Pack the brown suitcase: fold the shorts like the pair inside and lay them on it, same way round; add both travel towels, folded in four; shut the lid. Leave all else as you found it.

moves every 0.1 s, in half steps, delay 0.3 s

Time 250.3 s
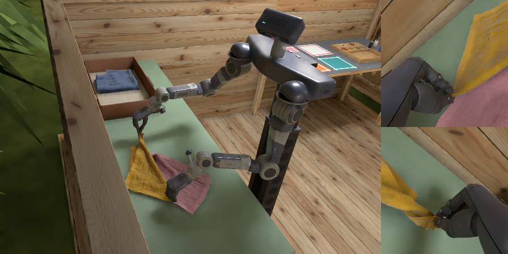C535 R452771620492600496408491462000t520542625i522555627m505540622r487547622l473549609e547727674 L503781510492600496592509538000t515464625i522448626m506449626r487452622l472451609e609745529

hold
R502498500
hold
Lt507452471
Lt505460479i497522489m499509494r500496501l499496500
Lt501485494i499500499m498495498r500488501l498489501
Lt500510499i499485500m499481500r499480500l499477501
Lt500516500i500481499m500485499r500480499l500483500
Lt500520500i500481498m500485499r501487499
Lt500510500i500492499m500494499l502495499
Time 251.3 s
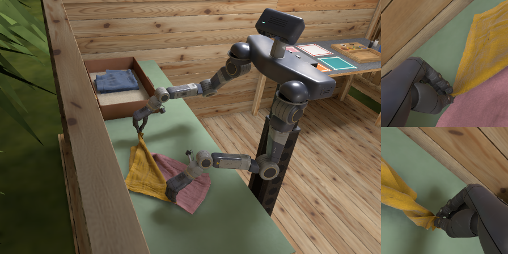C535 R452771620492600496408491462000t520542625i522555627m505540622r487547622l473549609e546727674 L503781510492600496592509538002t515462624i521445627m504444626r487445623l471444610e609745529

Lt500502500i500499500m500497500
Lm500500501
hold
Lm500501500l500499500
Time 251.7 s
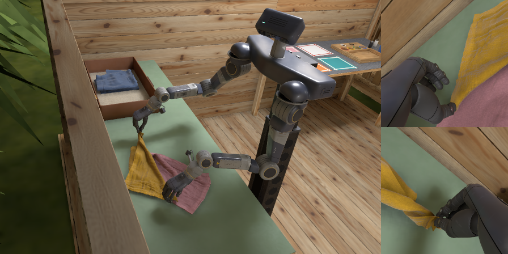C535 R452771620492600496408491462000t520542625i522555627m505540622r487547622l473549609e546727674 L503781510492600496592509538036t515479624i521427625m504428625r488428621l472429610e609745529

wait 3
L502482498502500498500
L501466494502500496500
L497458490502504496500
L493460485503508494500
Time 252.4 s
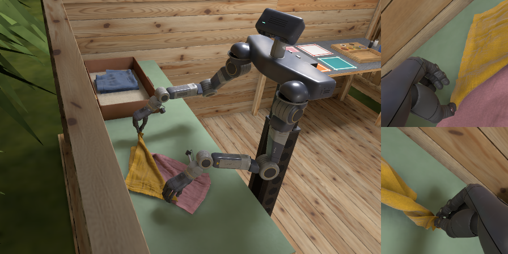C535 R452771620492600496408491462000t520542625i522555627m505540622r487547622l473549609e546727674 L504781510492600497592508538034t515478624i521429625m504429625r488428621l473426609e609745529

L490470479500514496500
L486484475500522498500
L483492470500526498500
L479494466500526498500
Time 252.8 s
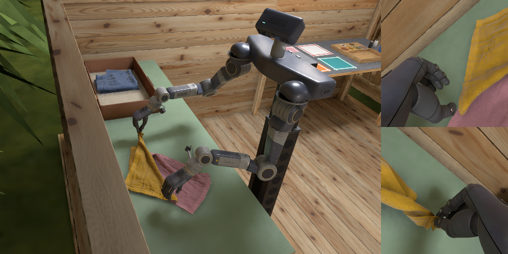C535 R452771620492600496408491462000t520542625i522555627m505540622r487547622l473549609e546727674 L502773509495600498593505536034t515478624i521429625m504429625r488428621l473426609e605745526

L476494461500526498500
L470494459500526498500
L466496453500526498500
L463496448500526498500
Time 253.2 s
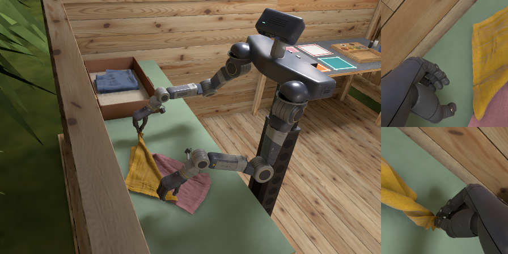C535 R452771620492600496408491462000t520542625i522555627m505540622r487547622l473549609e547727674 L498771502497600499598503518034t515478624i521429625m504429625r488428621l473426609e599742520

L459496444500526498500
L457498442500524498500
R502498500 L464498452500518500500
L475496467500514500500
